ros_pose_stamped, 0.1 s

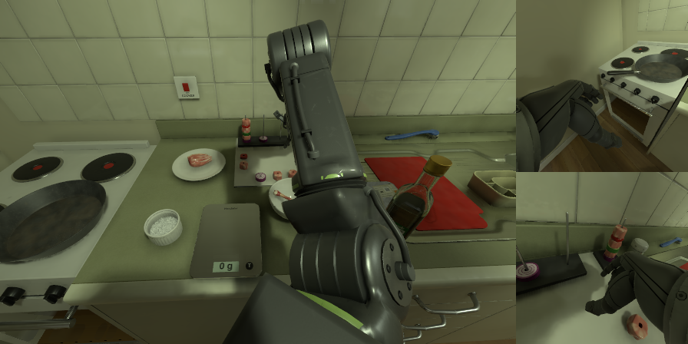R 358 -737 62, 40 -9 -91, -24 -97 0, 34, tips 13 7 105, 13 72 106, 5 36 62, -8 34 55, -18 33 48. L 459 294 211, 9 -46 -88, -98 -18 0, 72, tips 13 3 104, 18 -82 105, 4 -82 105, -11 -82 102, -23 -83 89. Base. Head -58 40. Camera 98 -73 498, 41 -65 -64, -85 -53 0
right_pose: {position: {x: 0.3580, y: -0.7374, z: 0.0618}, orientation: {x: 0.971, y: -0.117, z: 0.207, w: 0.024}}
right_gripper: {position: 0.0344}
right_thumb: {thumb_x: 0.0127, thumb_y: 0.0070, thumb_z: 0.1047}
right_index: {index_x: 0.0127, index_y: 0.0717, index_z: 0.1055}
right_middle: {middle_x: 0.0052, middle_y: 0.0363, middle_z: 0.0617}
right_ring: {ring_x: -0.0083, ring_y: 0.0338, ring_z: 0.0552}
right_little: {little_x: -0.0184, little_y: 0.0332, little_z: 0.0476}
left_pose: {position: {x: 0.4588, y: 0.2939, z: 0.2111}, orientation: {x: 0.745, y: -0.621, z: 0.188, w: 0.155}}
left_gripper: {position: 0.0724}
left_thumb: {thumb_x: 0.0127, thumb_y: 0.0030, thumb_z: 0.1042}
left_index: {index_x: 0.0180, index_y: -0.0820, index_z: 0.1049}
left_middle: {middle_x: 0.0036, middle_y: -0.0820, middle_z: 0.1052}
left_ring: {ring_x: -0.0109, ring_y: -0.0821, ring_z: 0.1020}
left_little: {little_x: -0.0232, little_y: -0.0825, little_z: 0.0887}
base: {forward: 0.0000, left: 0.0000, turn_left: 0.000}
head: {pan: -1.011, tilt: 0.696}

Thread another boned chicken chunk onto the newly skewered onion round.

right_pose: {position: {x: 0.3093, y: -0.7513, z: 0.0580}, orientation: {x: 0.971, y: -0.117, z: 0.205, w: 0.023}}
right_gripper: {position: 0.0347}
right_thumb: {thumb_x: 0.0129, thumb_y: 0.0071, thumb_z: 0.1047}
right_index: {index_x: 0.0127, index_y: 0.0719, index_z: 0.1055}
right_middle: {middle_x: 0.0047, middle_y: 0.0366, middle_z: 0.0617}
right_ring: {ring_x: -0.0084, ring_y: 0.0340, ring_z: 0.0546}
right_little: {little_x: -0.0183, little_y: 0.0332, little_z: 0.0482}
left_pose: {position: {x: 0.4588, y: 0.2940, z: 0.2111}, orientation: {x: 0.745, y: -0.621, z: 0.188, w: 0.155}}
left_index: {index_x: 0.0181, index_y: -0.0818, index_z: 0.1049}
left_middle: {middle_x: 0.0036, middle_y: -0.0826, middle_z: 0.1052}
left_little: {little_x: -0.0231, little_y: -0.0827, little_z: 0.0886}
head: {pan: -1.009, tilt: 0.697}
